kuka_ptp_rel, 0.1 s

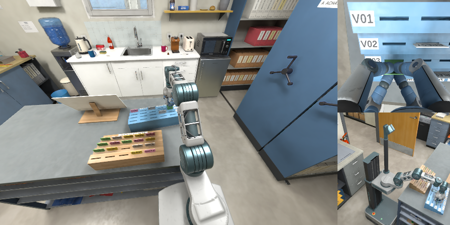R joints -9 3 41 62 1 77 -47, 708 83 124, 1 0 -100, 60 80 0, 3, tips 0 -11 157, 11 0 157, 0 11 156, -11 0 157. Torso joints 588. Base. Camera 21 156 704, 71 -6 -70, -9 -100 0

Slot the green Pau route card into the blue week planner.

PTP_REL {A1 0.00, A2 0.01, A3 0.42, A4 0.77, A5 -0.04, A6 -1.19, A7 0.04}
GRIP(0.0)
